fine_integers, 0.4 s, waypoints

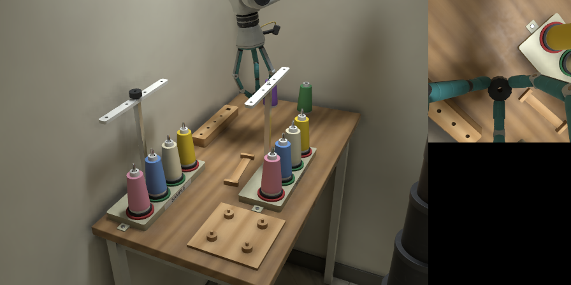R 559 -171 161, -12 -5 -99, -47 88 1, 24, tips 0 -19 198, 16 9 199, -16 8 199. Base. Camera -116 875 714, 54 -68 -50, -79 -61 -4
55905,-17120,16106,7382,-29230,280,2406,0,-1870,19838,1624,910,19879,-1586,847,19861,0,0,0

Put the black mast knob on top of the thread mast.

55036,-16269,30199,14122,-26623,757,903,0,-1194,19647,569,338,19516,-570,350,19485,-5,-16,0
